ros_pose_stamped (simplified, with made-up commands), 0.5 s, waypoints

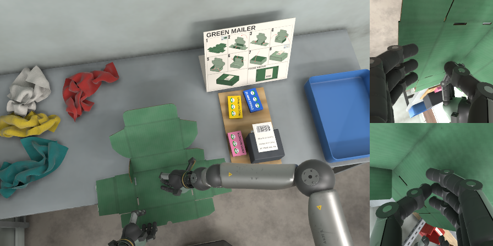R 540 143 43, 17 54 -83, -52 -66 -54, 0, tips 0 -8 144, 23 2 146, 0 6 147, -23 2 146. L 413 234 63, 49 -38 -78, 87 22 43, 36, tips 0 27 145, 23 -26 146, 0 -26 147, -23 -26 147. Base. Camera 349 106 1302, 31 -6 -95, -17 -99 0
right_pose: {position: {x: 0.5404, y: 0.1425, z: 0.0430}, orientation: {x: -0.912, y: 0.286, z: -0.001, w: 0.294}}
right_gripper: {position: 0.0000}
right_thumb: {thumb_x: 0.0000, thumb_y: -0.0081, thumb_z: 0.1440}
right_index: {index_x: 0.0230, index_y: 0.0024, index_z: 0.1461}
right_middle: {middle_x: 0.0000, middle_y: 0.0063, middle_z: 0.1475}
right_ring: {ring_x: -0.0230, ring_y: 0.0019, ring_z: 0.1459}
left_pose: {position: {x: 0.4125, y: 0.2339, z: 0.0627}, orientation: {x: 0.622, y: 0.711, z: 0.019, w: 0.327}}
left_gripper: {position: 0.0359}
left_thumb: {thumb_x: 0.0000, thumb_y: 0.0273, thumb_z: 0.1451}
left_index: {index_x: 0.0230, index_y: -0.0261, index_z: 0.1463}
left_middle: {middle_x: 0.0000, middle_y: -0.0263, middle_z: 0.1469}
left_ring: {ring_x: -0.0230, ring_y: -0.0264, ring_z: 0.1470}
base: {forward: 0.0000, left: 0.0000, turn_left: 0.000}

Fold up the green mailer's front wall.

right_pose: {position: {x: 0.5429, y: 0.1464, z: 0.0422}, orientation: {x: -0.942, y: 0.105, z: -0.009, w: 0.318}}
right_gripper: {position: 0.0001}
right_thumb: {thumb_x: 0.0000, thumb_y: -0.0069, thumb_z: 0.1438}
right_index: {index_x: 0.0230, index_y: 0.0020, index_z: 0.1463}
right_middle: {middle_x: 0.0000, middle_y: 0.0026, middle_z: 0.1460}
right_ring: {ring_x: -0.0230, ring_y: 0.0019, ring_z: 0.1467}
left_pose: {position: {x: 0.3895, y: 0.2044, z: 0.0535}, orientation: {x: 0.687, y: 0.641, z: 0.093, w: 0.327}}
left_gripper: {position: 0.0365}
left_thumb: {thumb_x: 0.0000, thumb_y: 0.0272, thumb_z: 0.1451}
left_index: {index_x: 0.0230, index_y: -0.0259, index_z: 0.1463}
left_middle: {middle_x: 0.0000, middle_y: -0.0264, middle_z: 0.1467}
left_ring: {ring_x: -0.0230, ring_y: -0.0264, ring_z: 0.1468}
base: {forward: 0.0000, left: -0.0001, turn_left: 0.000}
